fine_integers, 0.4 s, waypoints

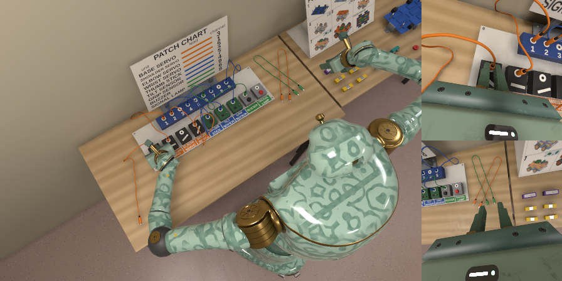R 416 -399 250, 49 4 -87, 7 -100 -1, 26. L 555 343 55, 67 0 -74, -1 -100 0, 11. Base. Camera 35 424 1412, 29 -21 -93, -55 -83 1
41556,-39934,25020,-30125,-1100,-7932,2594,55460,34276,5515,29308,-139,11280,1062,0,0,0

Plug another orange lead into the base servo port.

41570,-39908,25062,-30129,-1100,-7935,2594,55421,34326,5575,29372,-149,11140,1,-6,0,3
